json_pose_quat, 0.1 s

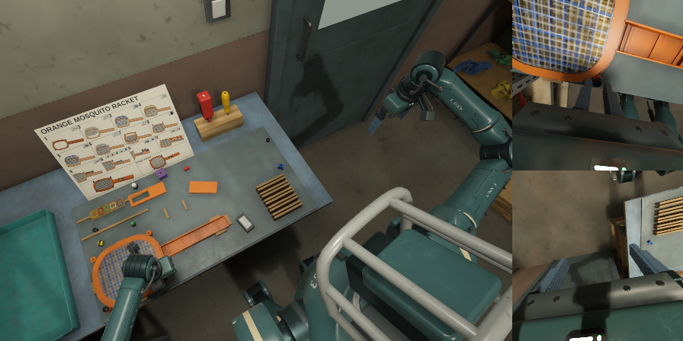R 382 -398 325, 0 0 -100, 0 100 0, 110. L 347 394 63, 0 0 -100, 0 -100 0, 22. Base. Camera 137 214 989, 38 -25 -89, -48 -87 3
{"right": {"position": [0.382, -0.398, 0.325], "rotation": [0.000, 0.000, 1.000, 0.000], "gripper": 0.110}, "left": {"position": [0.347, 0.394, 0.063], "rotation": [0.002, 1.000, -0.002, 0.000], "gripper": 0.022}, "base": [0.000, 0.000, 0.000]}

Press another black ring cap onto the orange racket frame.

{"right": {"position": [0.381, -0.398, 0.325]}, "left": {"position": [0.348, 0.394, 0.078], "rotation": [0.003, 1.000, -0.002, -0.001]}}
